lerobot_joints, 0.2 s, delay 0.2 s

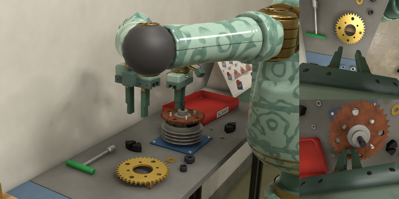R joints 67 16 -76 97 107 -123 -63, 418 -26 958, 0 0 -100, -4 100 0, 12. L joints 96 72 -94 128 122 -106 -1, 359 306 1051, 0 0 -100, -100 1 0, 34. Torso joints 391. Base. Camera -196 1081 1402, 53 -79 -32, -83 -56 0
{"right_j1.pos": 67.0, "right_j2.pos": 15.6, "right_j3.pos": -75.6, "right_j4.pos": 97.5, "right_j5.pos": 106.9, "right_j6.pos": -123.0, "right_j7.pos": -63.4, "right_grip.pos": 11, "left_j1.pos": 95.9, "left_j2.pos": 71.9, "left_j3.pos": -93.6, "left_j4.pos": 128.3, "left_j5.pos": 122.2, "left_j6.pos": -106.1, "left_j7.pos": -0.6, "left_grip.pos": 31, "t1.pos": 390.6, "forward.pos": 0.0, "left.pos": 0.0, "turn_left.pos": 0.0}

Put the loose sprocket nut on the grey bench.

{"right_j1.pos": 62.5, "right_j2.pos": 14.4, "right_j3.pos": -70.1, "right_j4.pos": 97.8, "right_j5.pos": 107.0, "right_j6.pos": -130.0, "right_j7.pos": -116.3, "right_grip.pos": 8, "left_j1.pos": 95.9, "left_j2.pos": 71.9, "left_j3.pos": -93.6, "left_j4.pos": 128.3, "left_j5.pos": 122.2, "left_j6.pos": -106.1, "left_j7.pos": -0.5, "left_grip.pos": 31, "t1.pos": 390.4, "forward.pos": 0.0, "left.pos": 0.0, "turn_left.pos": 0.0}
